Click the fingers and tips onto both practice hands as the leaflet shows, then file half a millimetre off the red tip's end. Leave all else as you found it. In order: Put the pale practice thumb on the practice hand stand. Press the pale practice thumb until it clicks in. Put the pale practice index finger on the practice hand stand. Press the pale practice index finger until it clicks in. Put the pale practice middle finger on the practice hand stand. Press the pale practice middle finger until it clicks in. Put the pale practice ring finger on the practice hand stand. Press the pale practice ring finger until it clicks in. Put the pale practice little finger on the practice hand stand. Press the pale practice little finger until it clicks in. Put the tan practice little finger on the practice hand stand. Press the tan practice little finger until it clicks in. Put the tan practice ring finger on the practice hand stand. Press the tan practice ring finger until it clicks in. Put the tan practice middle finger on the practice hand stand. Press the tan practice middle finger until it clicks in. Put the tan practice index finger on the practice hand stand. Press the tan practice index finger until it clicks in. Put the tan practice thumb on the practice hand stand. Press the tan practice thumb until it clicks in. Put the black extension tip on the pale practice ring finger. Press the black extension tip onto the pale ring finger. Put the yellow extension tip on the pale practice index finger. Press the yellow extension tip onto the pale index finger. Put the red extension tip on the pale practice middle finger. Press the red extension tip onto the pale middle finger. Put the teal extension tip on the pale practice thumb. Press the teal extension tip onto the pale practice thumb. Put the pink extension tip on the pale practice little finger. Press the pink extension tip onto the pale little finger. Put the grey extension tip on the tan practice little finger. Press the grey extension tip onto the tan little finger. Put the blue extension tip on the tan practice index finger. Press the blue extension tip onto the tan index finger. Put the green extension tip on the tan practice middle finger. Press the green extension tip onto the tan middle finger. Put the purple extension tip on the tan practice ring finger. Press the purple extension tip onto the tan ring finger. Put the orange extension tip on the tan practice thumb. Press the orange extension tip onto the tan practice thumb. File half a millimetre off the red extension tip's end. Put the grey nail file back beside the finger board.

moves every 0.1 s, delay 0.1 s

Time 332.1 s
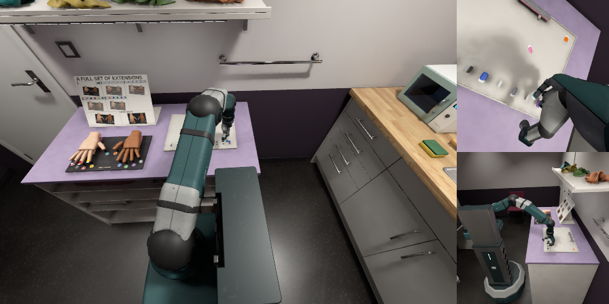C552 R491685418488580441516560578039t515510614i515584615m506544574e480582350 E406552

hold
R501501501504500499500t502511493i502488492
R503502502508500498500t502512492
R505502502514500497500t501510494i501490494
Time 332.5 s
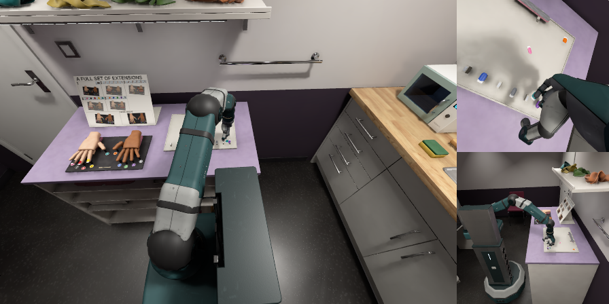C552 R491686418488582444517557580029t516517610i516576611m506544574e480581349 E406552

R506503503520500495500t499501499i500497498
R505502503523500495500t500509497i501491496m500500497
R505502502524500494500t500501500i500499500m500500501
R506504503523500494500t501505498i501494499m500500499
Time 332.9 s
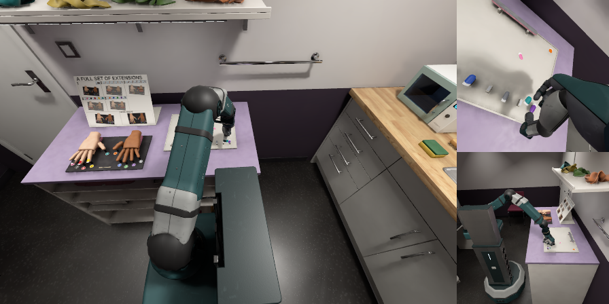C552 R494687421494595470520530593015t516525606i518567606m506544573e480572344 E406552

R507506503521500495500t500497501i499504502m500500501
R506507503516501496500
R505506503510501497500t500497501m500500501
R503504501505500499500
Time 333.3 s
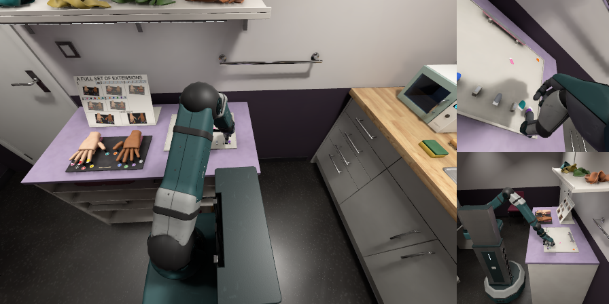C552 R497690423501600498522502598019t516524606i517570608m506544574e480569341 E406552

hold
R500500500
R500500500500500500500
hold
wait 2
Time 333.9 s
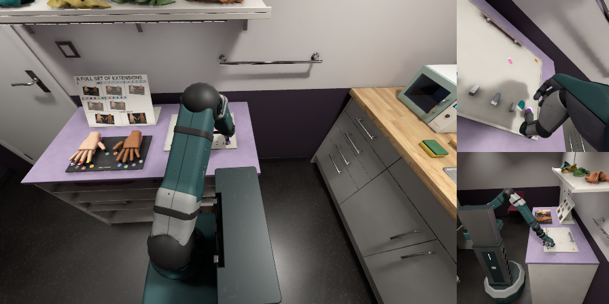C552 R497691423502600500522500598019t516523606i517571608m506544574e481569341 E406552

R499505502
R497510503500501501500
R496515504500501502500
R496516504501501502500
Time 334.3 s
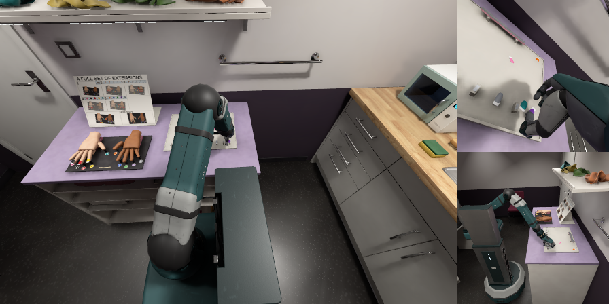C552 R496694424500600499523500597019t516523606i517571608m506544574e481572343 E406552

R497513503501501501500
R499508501
hold
R500501500
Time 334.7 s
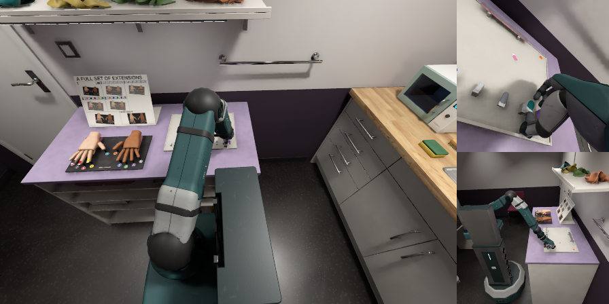C552 R496698425500600500524500597019t516523606i517571607m506544574e481574345 E406552

hold
hold
hold
Rt501505500i501496501
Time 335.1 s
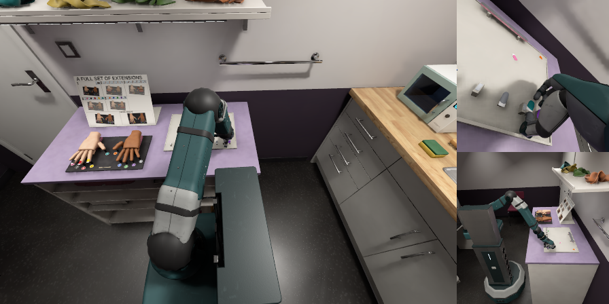C552 R496698425500600500524500597019t516523606i517570607m506544574e481575345 E406552

hold
Ri501495500
Ri500495500
Rt500501500i500495500
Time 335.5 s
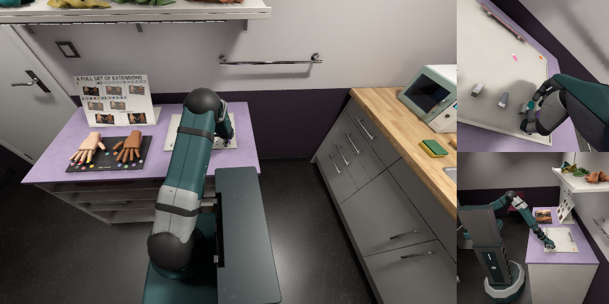C552 R496698425500600500524500597012t517528606i518566607m506544574e481575345 E406552

Rt500502500i500496500
hold
Rt500500499i500499499m500500499
Rm500500497
Rt500501499i500498499
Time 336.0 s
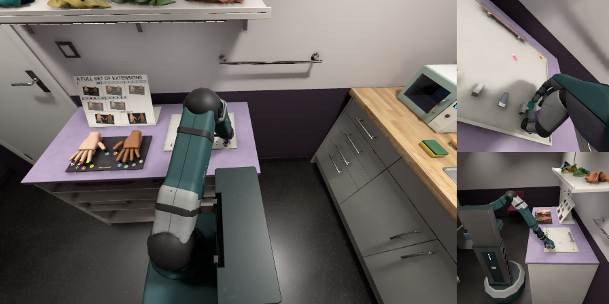C552 R496698425500600500524500597010t517528606i518563607m506544574e481575345 E406552

Ri500498500m500500497
hold
Rt500501500
R500501500m500500499
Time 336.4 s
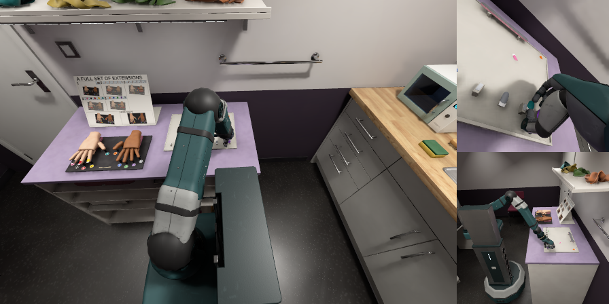C552 R496698425500600500524500597010t517529606i518563607m506544570e481575345 E406552

hold
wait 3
R500498500
R500494500
R499488500
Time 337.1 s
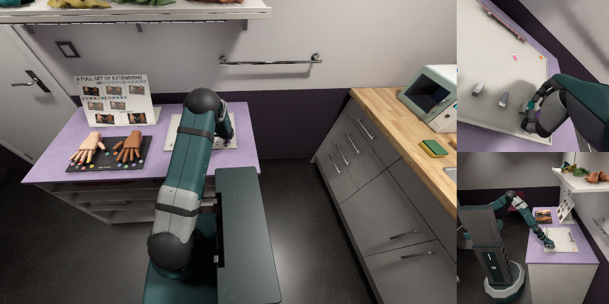C552 R495698425500600500524500597009t517529606i518562608m506544569e481574345 E406552

R496481499
R488471498500498500500
R477464497500496500500
R461465495500493500500
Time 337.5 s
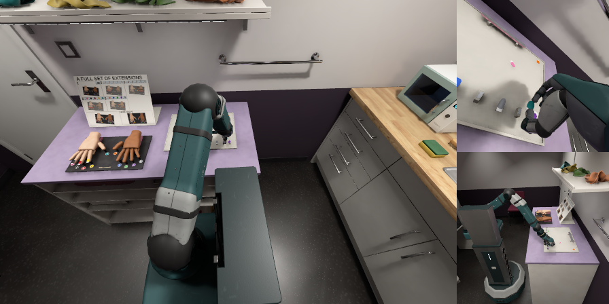C552 R493690425499600500522500597009t517529606i518562608m506544569e479569341 E406552

R448472493499491501500
R436484492499489501500
R429494491500487501500
R425499490500487501500
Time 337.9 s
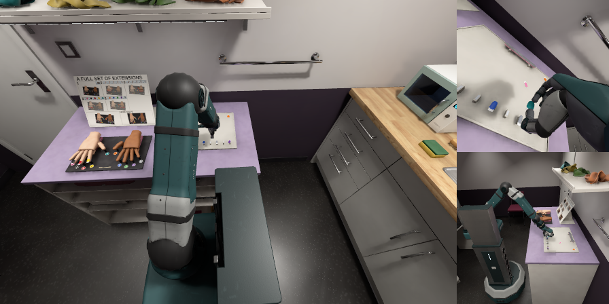C552 R473678422499600500510500600009t517529606i518562608m506544569e469559335 E406552

R424499490500487501500
R423500490500486501500
R423500490500486501500
R423500490500486501500
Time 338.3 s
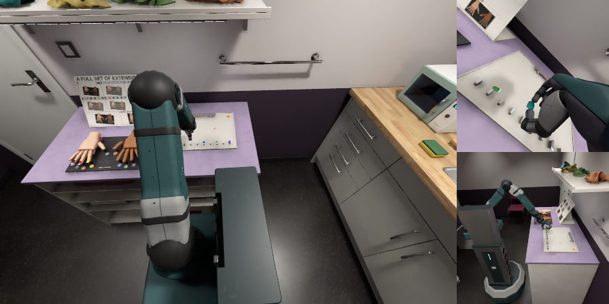C552 R442677418498600500490500599009t517529606i518562608m506544569e457558333 E406552

R422500489500487501500
R422500489500487502500
R422500489500487501500
R423500489500487501500
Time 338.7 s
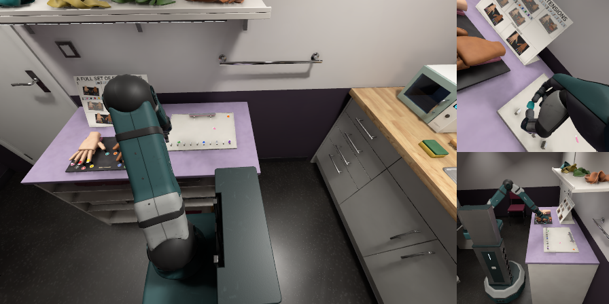C552 R410677414497600500470499595009t517529606i518562608m506544569e444559332 E406552

R423500489500488501500
R423500489500489502500
R422500488500489502500
R423500488500489501500
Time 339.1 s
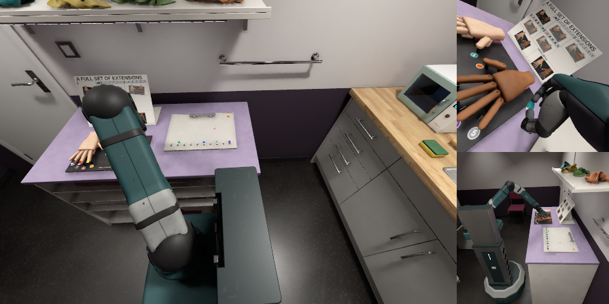C552 R379677410496600499453500588009t517529606i518562608m506544569e430565331 E406552

R423500489500490501500
R424500489500490501500
R424500488500491502500
R428500489500492502500
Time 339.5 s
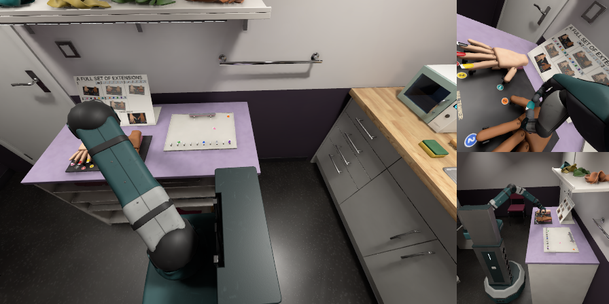C552 R343677404496600497438500579009t517529606i518562608m506544569e413579330 E406552

R434499490500493501500
R446499492500494501500
R458499493501495501500
R472498495
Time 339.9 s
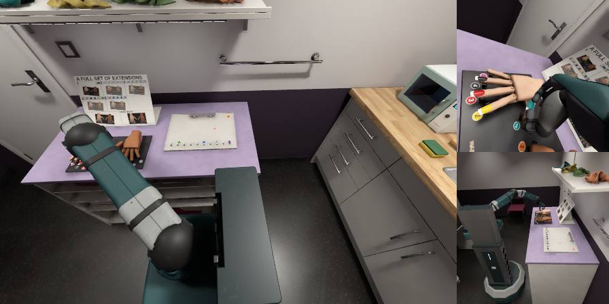C552 R320676401496600496432500573009t517529606i518562608m506544569e405591329 E406552

R483498497500499501500
R492499498
R497500499501500501500
hold
